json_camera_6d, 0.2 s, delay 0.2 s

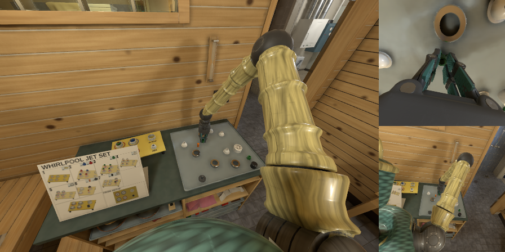R 106 100 985, -1 77 64, 100 5 -4, 17. Base. Head -22 40. Camera 754, 0 -77 -64
{"arm": {"position": [0.106, 0.100, 0.985], "rotation": [0.063, -0.639, 0.767, 0.998, 0.049, -0.042], "gripper": 0.017}, "base": [0.000, 0.000, 0.000], "head": [-0.379, 0.698]}

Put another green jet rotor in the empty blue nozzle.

{"arm": {"position": [0.106, 0.090, 0.976], "rotation": [0.064, -0.639, 0.767, 0.998, 0.049, -0.042], "gripper": 0.000}, "base": [0.000, 0.000, 0.000], "head": [-0.376, 0.698]}
